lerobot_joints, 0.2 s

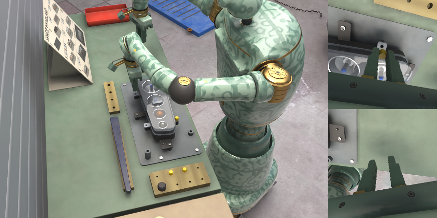R joints 115 60 -85 115 -122 127 -10, 452 -277 172, 0 0 -100, 37 -93 0, 22. L joints 105 0 -87 71 130 -115 -71, 530 -50 104, 0 0 -100, 0 -100 0, 14. Torso joints 238. Base. Camera 677 1020 1083, -17 -67 -72, -97 24 0
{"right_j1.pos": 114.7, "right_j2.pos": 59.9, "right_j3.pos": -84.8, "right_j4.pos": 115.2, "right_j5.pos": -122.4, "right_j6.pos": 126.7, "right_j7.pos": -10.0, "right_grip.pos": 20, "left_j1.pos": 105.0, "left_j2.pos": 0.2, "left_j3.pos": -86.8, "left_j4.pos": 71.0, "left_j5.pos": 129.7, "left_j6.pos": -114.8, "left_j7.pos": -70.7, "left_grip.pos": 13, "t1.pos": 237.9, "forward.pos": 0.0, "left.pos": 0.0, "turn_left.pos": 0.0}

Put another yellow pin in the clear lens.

{"right_j1.pos": 114.7, "right_j2.pos": 59.9, "right_j3.pos": -84.8, "right_j4.pos": 115.2, "right_j5.pos": -122.4, "right_j6.pos": 126.7, "right_j7.pos": -10.0, "right_grip.pos": 20, "left_j1.pos": 103.8, "left_j2.pos": 0.1, "left_j3.pos": -87.4, "left_j4.pos": 71.2, "left_j5.pos": 128.0, "left_j6.pos": -113.9, "left_j7.pos": -70.5, "left_grip.pos": 0, "t1.pos": 237.9, "forward.pos": 0.0, "left.pos": 0.0, "turn_left.pos": 0.0}
